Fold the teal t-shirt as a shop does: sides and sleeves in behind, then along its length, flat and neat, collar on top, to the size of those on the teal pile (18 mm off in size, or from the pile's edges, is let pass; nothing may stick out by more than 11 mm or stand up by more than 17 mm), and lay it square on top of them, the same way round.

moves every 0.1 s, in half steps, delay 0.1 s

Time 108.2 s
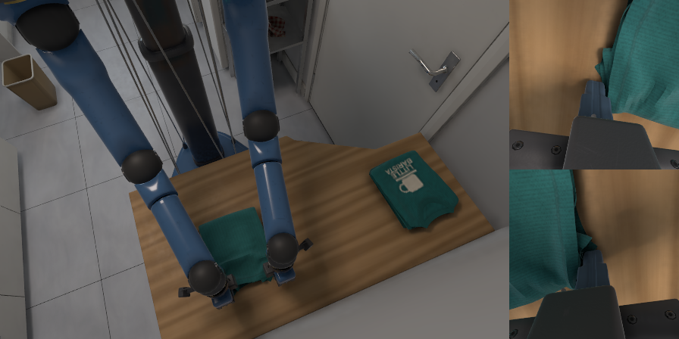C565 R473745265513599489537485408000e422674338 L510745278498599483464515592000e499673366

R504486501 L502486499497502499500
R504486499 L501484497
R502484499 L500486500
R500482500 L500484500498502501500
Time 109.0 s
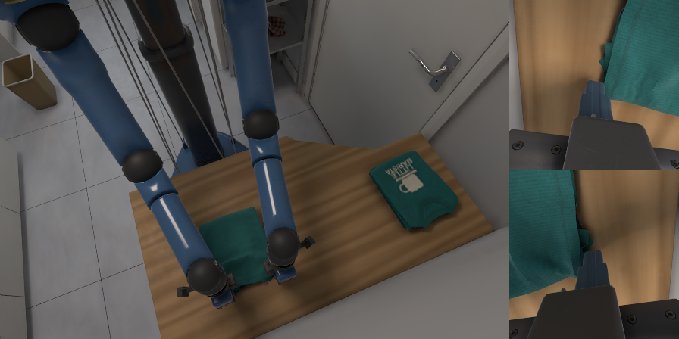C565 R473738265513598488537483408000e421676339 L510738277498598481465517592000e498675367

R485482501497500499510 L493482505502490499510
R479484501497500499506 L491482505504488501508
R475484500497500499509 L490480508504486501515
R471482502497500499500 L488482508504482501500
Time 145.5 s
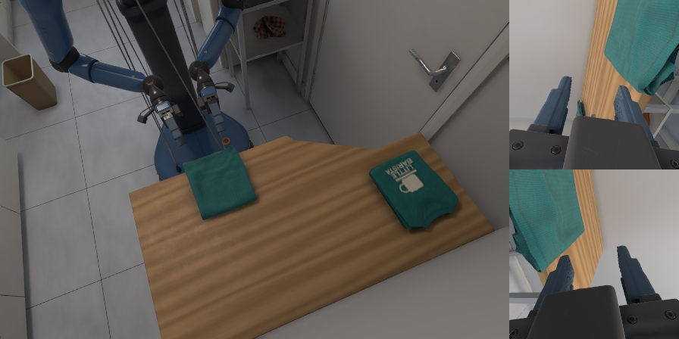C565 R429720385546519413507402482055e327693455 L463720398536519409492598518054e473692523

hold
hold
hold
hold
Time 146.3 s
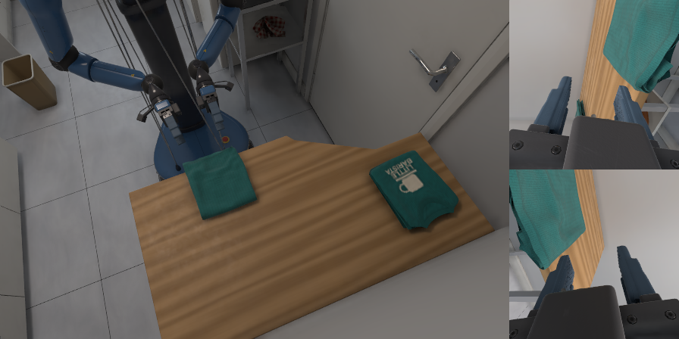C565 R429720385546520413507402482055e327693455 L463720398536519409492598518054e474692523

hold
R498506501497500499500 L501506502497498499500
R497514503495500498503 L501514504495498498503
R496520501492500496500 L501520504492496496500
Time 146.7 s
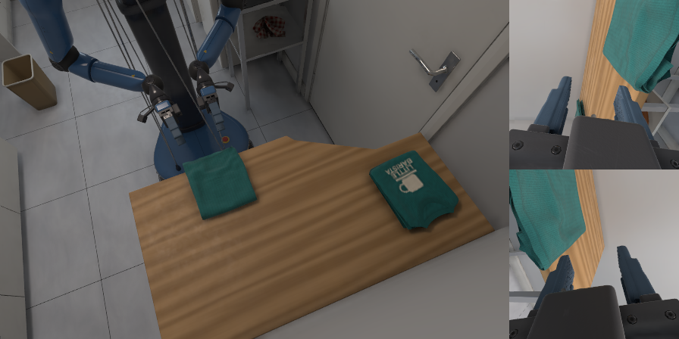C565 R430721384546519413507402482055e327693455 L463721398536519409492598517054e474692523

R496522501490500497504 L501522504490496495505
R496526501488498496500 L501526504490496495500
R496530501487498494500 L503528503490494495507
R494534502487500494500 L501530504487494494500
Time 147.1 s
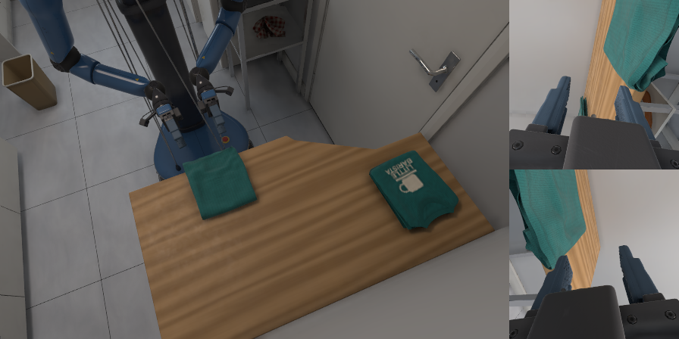C565 R429726385547511412504401490059e328693455 L464726399540511409495599510059e474693520

R494534502485500495504 L502534506485496493500
R494536500483500495500 L503538503485496493500
R496540499483500493500 L503540501485496493503
R497540499482500491500 L503540501482496491500
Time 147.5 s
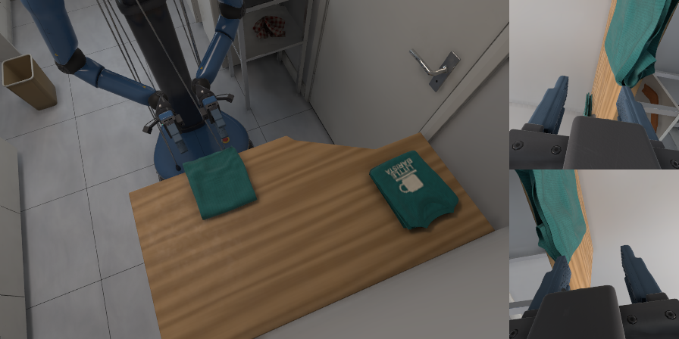C565 R427734385548499412500400501063e332695453 L464734400543499410500600499061e472695514

R499540498480500492500 L502540499480498492500
R501540496481500494500 L501538497481498494500
R502536493483500493503 L502534495483500493500
R503530490485500493500 L503530490485502493500
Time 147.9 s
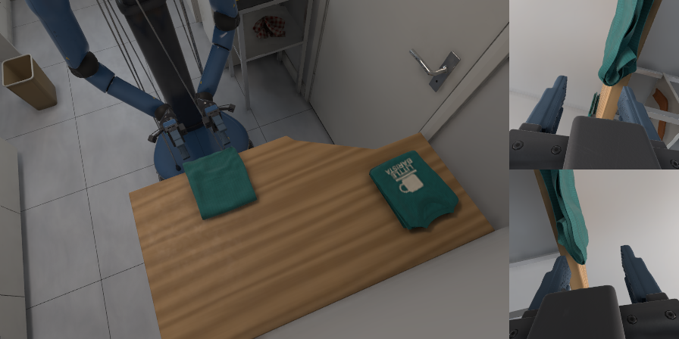C565 R427744384547481414493402518063e347698450 L465743399544481412507598482064e464699500

R506522487487500494500 L505524485487500494503
R507514483490500497500 L508514480490500497500
R507506478493500498500 L510506480495500498500
R509498478 L510500480497500499500
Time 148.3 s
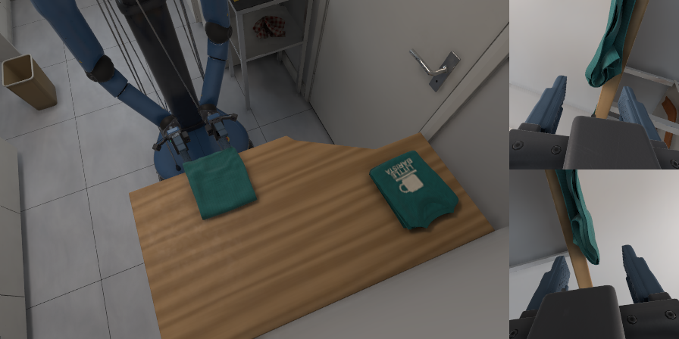C565 R429748382547472416489404526066e357699447 L466748396543472414510596474067e459699490

R509494478 L509494478
R509490478 L509490478
R507490478 L509490478
R506492481 L507492483
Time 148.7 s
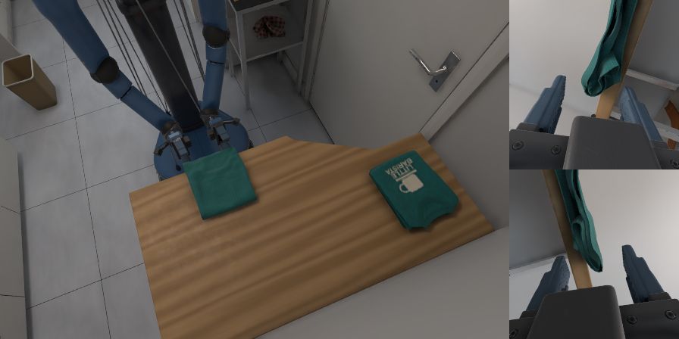C565 R431746376547471417489404527066e361699446 L468746391542470414511595472067e458699486

R505492485 L505492485
R504494492
L501498497
hold
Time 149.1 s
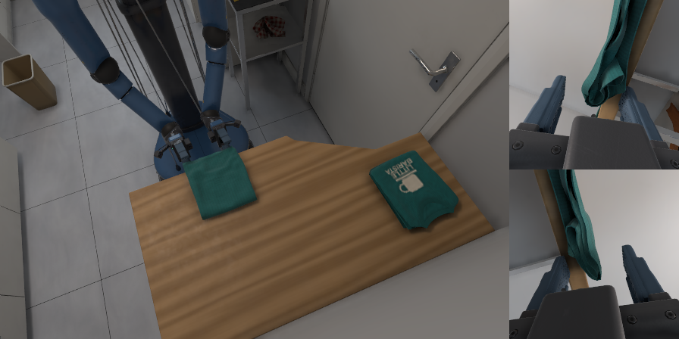C565 R432745373546471416489404527066e361699446 L469745388542471414511596473067e458699486

hold
R500500500500500500497 L500500500500500500497
hold
L500498500
R502498499497500499497 L500496500497498499494
R502496499497500499492 L500496500497498499492
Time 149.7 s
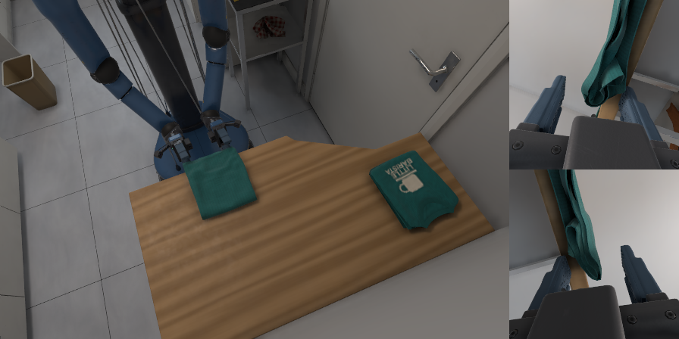C565 R432745373546471416489404527063e361699446 L469745388542471414511596473064e458699486

R501496497 L499496498
R499496498500502500496 L501496497500500500495
R501496497 L501496497
R501496497503500501495 L501496497503500501495
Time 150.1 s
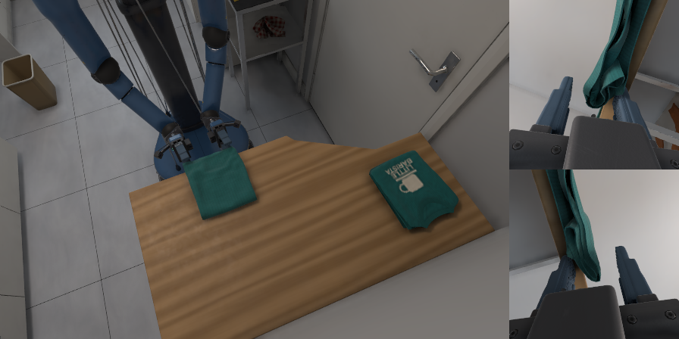C565 R432744373546470416489405528051e362699446 L469744388543470415511595472051e458699485

R501496497508500504500 L501498497508500504500
R501498497510500505496 L501498497510500505496
R501500496512500504500 L501498497512500504500
R501500496515500505496 L501500497515500505496
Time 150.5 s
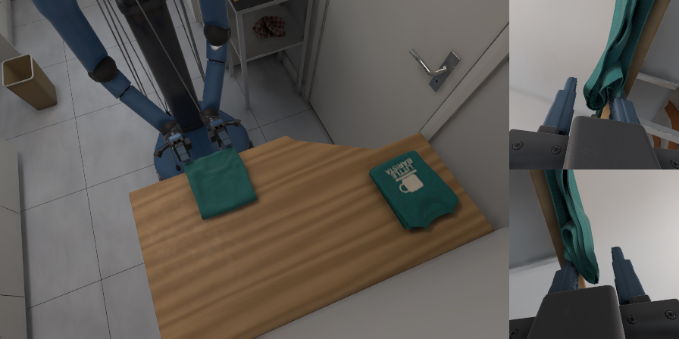C565 R433744372546475415491403524042e358699447 L469744387544475414509597476042e459699489

R501500496515500505500 L502500495515500505500
R501500497515500505500 L502500495515500505500
R503500497515500505500 L501500497515500505500
R501502497515500505496 L499500498515500505496
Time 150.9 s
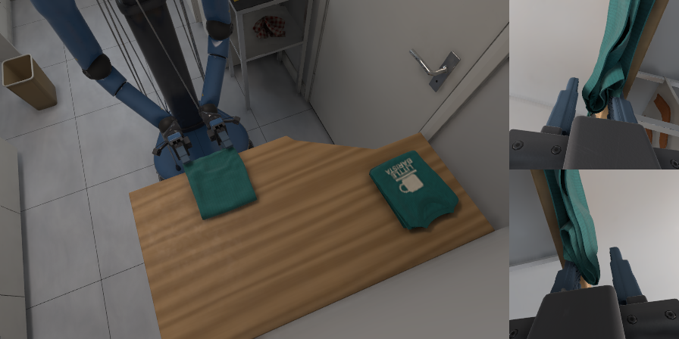C565 R433744371547488413495401512038e351699451 L470744386545488411505599489038e461699497

R501500497512500504500 L501502497513500506500
R499500498510500505500 L501500497510500505500
hold
R500500500
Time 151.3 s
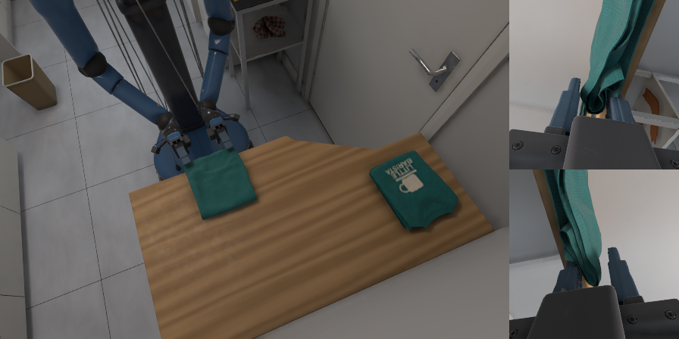C565 R433744371547497412499400503034e348698453 L470744386545497411501600497034e462699500

hold
L500500500
R500500500500498500493 L500500500500500500493
R500498500502498499500 L500500500502502499500
R500498500503500501487 L499500498503502501487
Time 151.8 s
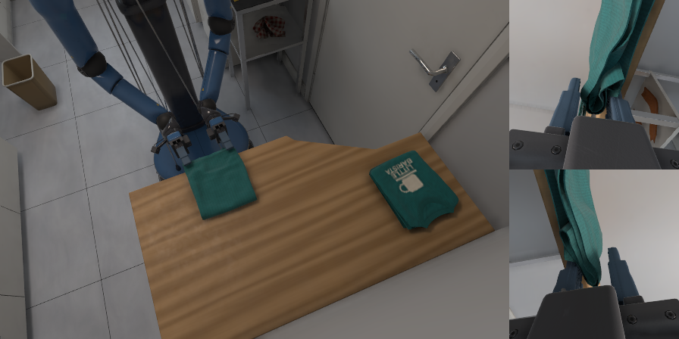C565 R433744371548497412499400503034e348698453 L470744386545497411501600497034e462699500

R500502500503500501500 L499502498
R500504500502500499482 L500504500500500500480
R500506500500500500500 L500504500
R500506500500500500494 L500506500500500500494
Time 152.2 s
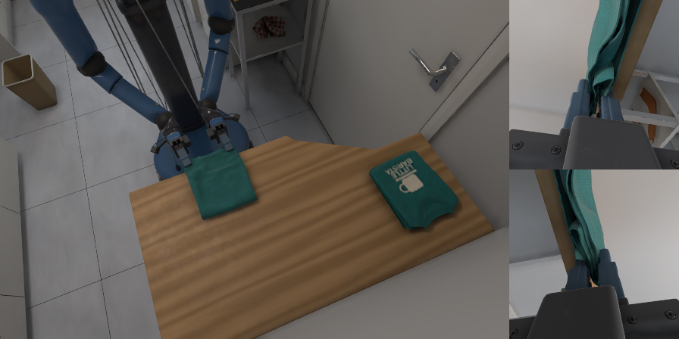C565 R433744371548499412499400501014e348698453 L470745385544498410501600499014e462699500

R500506500 L500506500
R500504500 L500506500
R500504500 L500504500
R500504500 L500504500
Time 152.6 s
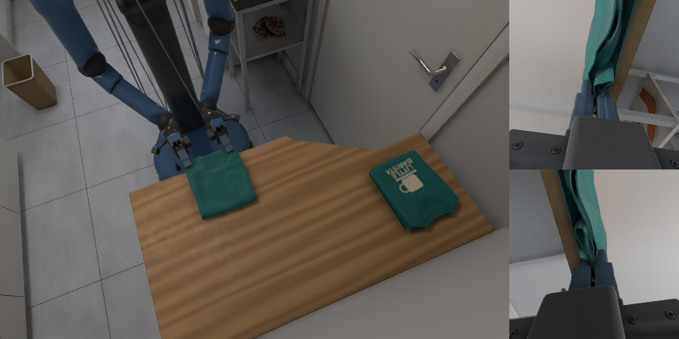C565 R433746371548499412499400501008e349698452 L470746385544498410501600498008e462699499

L500504500
R500502500
L500500500
hold
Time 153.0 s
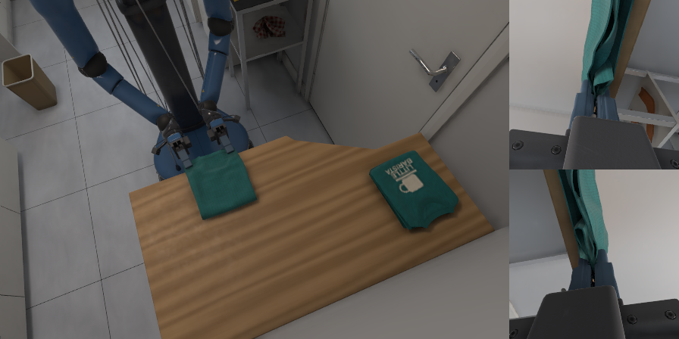C565 R433747371548499412499400501008e349698452 L470747385544498410501600499008e462699499

hold
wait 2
R499494498505500502500 L502494499507500502500
R499486498510500505500 L503486501512500504500
R500482500513500508500 L501482502515500505500
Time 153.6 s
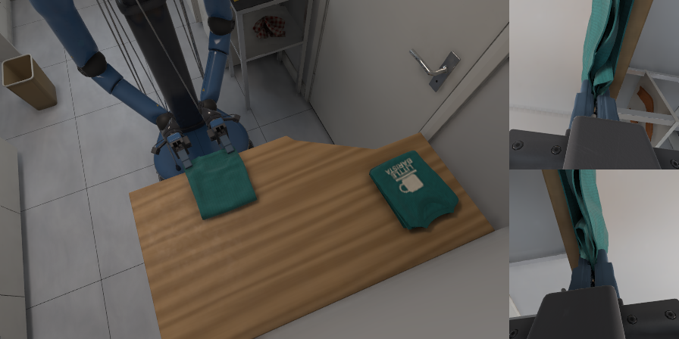C565 R433745370548503412501400497008e347698453 L470745385544503410499600503008e462698502

R501480502515500507500 L498480501515500507500
R500478500517500507500 L500478500517500507500
R500476500519500506500 L502476499517500507500
R501474497520500508500 L501474497520500508500
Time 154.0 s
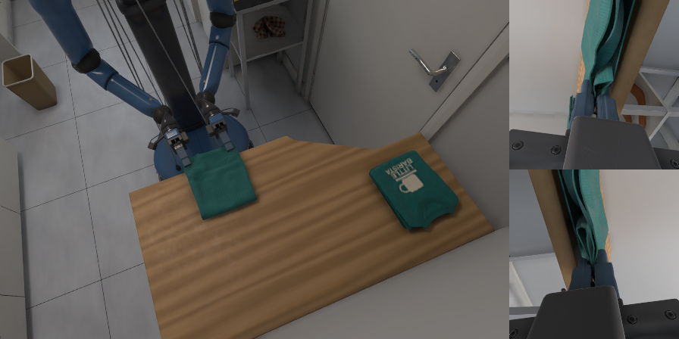C565 R433741370547515413506401486008e343697456 L470741385544515411495599514008e463698506

R502474495520500508500 L501472496520500508500
R502472495520500508500 L502472495520500508500
R502472493520500508500 L504472494520500508500
R502472493520500510500 L504470492520500508500
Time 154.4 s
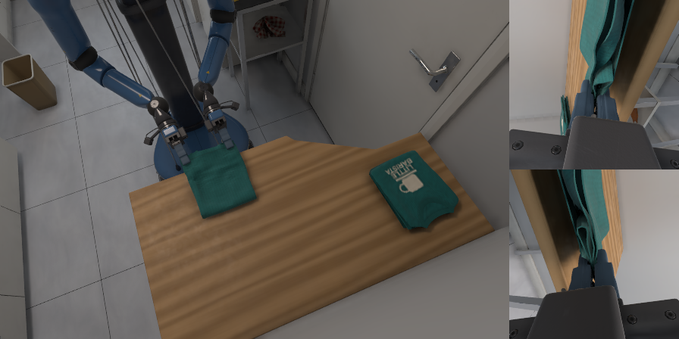C565 R433734369546533417512406469008e341696459 L471734384542533415488594531008e464697510

R504472492520500510500 L504472492522498507500
R506472492520500508500 L503472490520500508500
R505474490517500507500 L503474490518500509500
R504476492517498507500 L504476492517500507500
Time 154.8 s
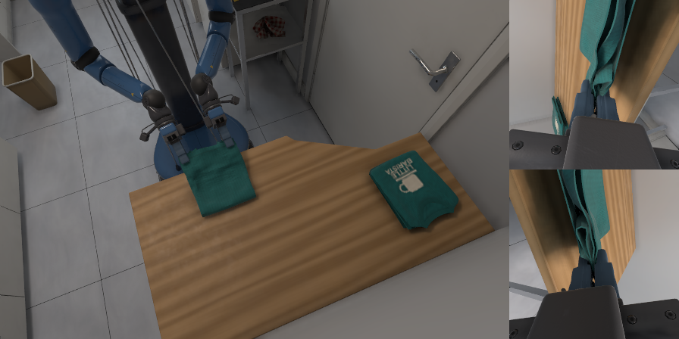C565 R434729367544546422517411457008e342697458 L472729382540546421482589543008e462697508

R504476492517498507500 L501476491517500505500
R504478492515500505500 L504480492515500505500
R502482493510500505500 L502482493512500504500
R501490497505500502500
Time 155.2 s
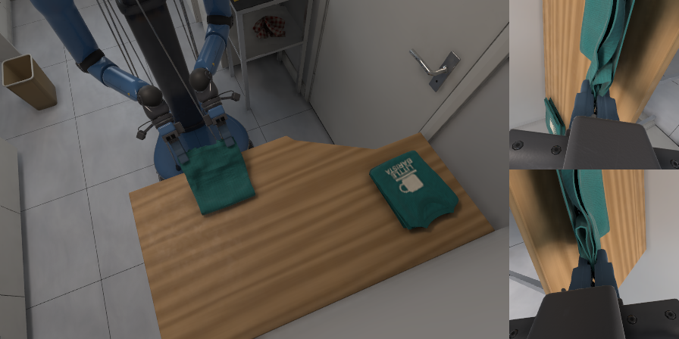C565 R435724366542556429521418448008e347698457 L472724381538557427479582553008e461698503

hold
hold
hold
hold
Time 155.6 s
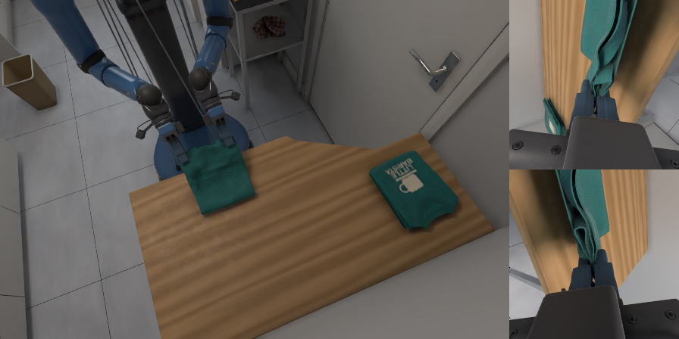C565 R435723365542557429522418446008e348698456 L472723380537558428479581554008e461699502

hold
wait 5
R501490496508500504500 L503488497508500504500
R504478492513500506500 L506478492513500506500
R504472488515500507500 L504472488515500507500
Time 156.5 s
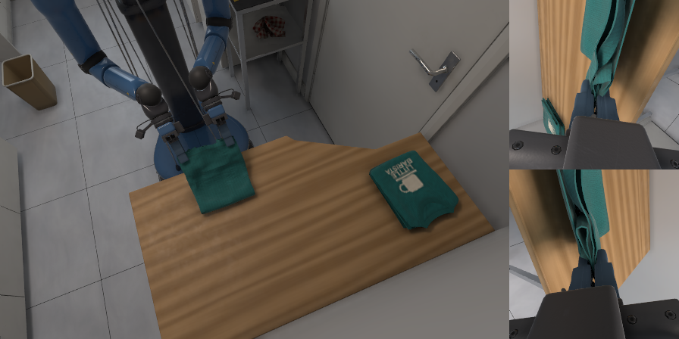C565 R435722365541560432523421444008e349698455 L473722380537561430477579557008e460699500

R504472486517502507500 L504470488517500507500
R506466487520502508500 L506466487519500506500
R506464487522500507500 L505464485520500508500
R505462485520500508500 L505462485520500508500
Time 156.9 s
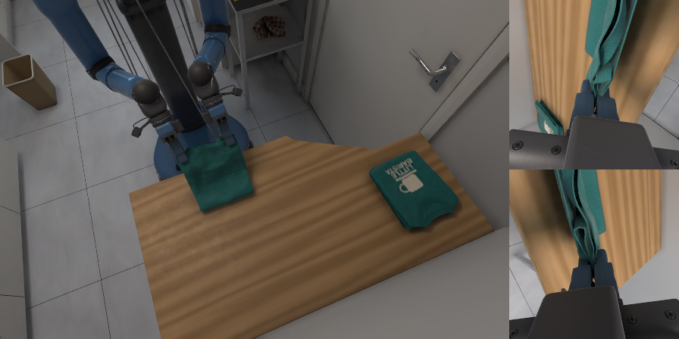C565 R437714362536573442527432432008e360699446 L474714377532573440473568568008e459699486

R505460485520500510500 L505460485520500508500
R506460487520500508500 L506458487520500508500
R504460486517500507500 L506460487517500507500
R504462488515500507500 L504462488515500505500
